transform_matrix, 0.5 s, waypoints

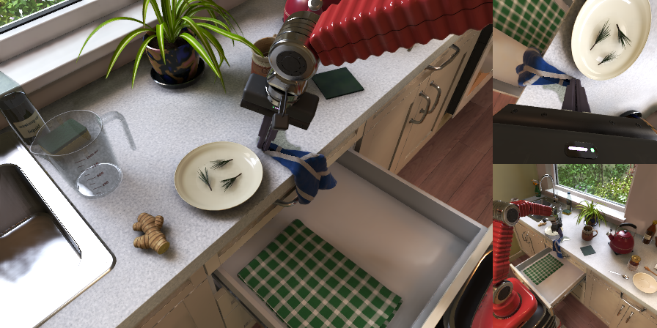R 662 154 319, 30 -1 -95, 86 43 27, 1. Camera 292 552 882, 48 -44 -76, -73 -68 -7
matrix: -0.402 0.864 0.304 0.662 0.905 0.426 -0.014 0.154 -0.141 0.269 -0.953 0.319; gripper: 0.001

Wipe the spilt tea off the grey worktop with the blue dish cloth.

matrix: -0.408 0.861 0.303 0.663 0.902 0.432 -0.013 0.155 -0.142 0.268 -0.953 0.319; gripper: 0.000
